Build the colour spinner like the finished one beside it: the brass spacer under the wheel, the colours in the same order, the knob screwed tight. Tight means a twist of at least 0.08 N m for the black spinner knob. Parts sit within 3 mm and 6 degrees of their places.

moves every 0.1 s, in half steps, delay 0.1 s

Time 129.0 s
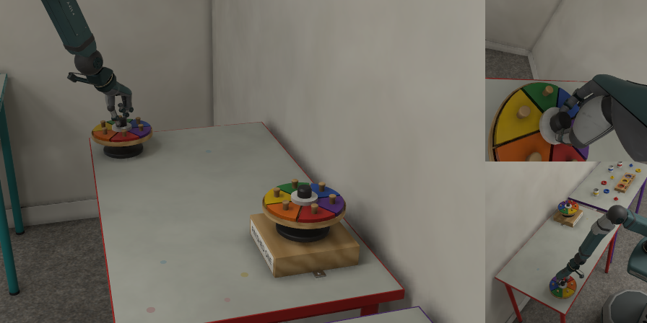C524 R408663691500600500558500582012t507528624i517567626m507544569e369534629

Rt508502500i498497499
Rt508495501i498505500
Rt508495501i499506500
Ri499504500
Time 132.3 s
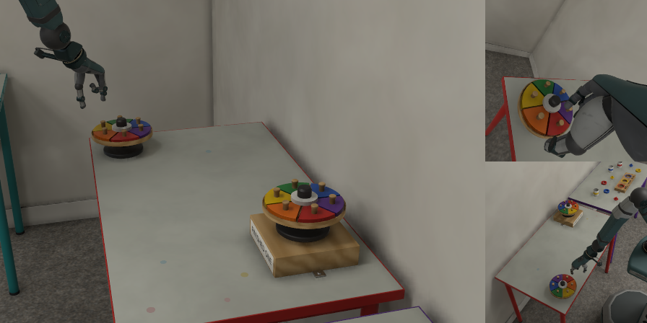C524 R394640670500600500558500581039t515510625i515584626m507543574e354511608

done
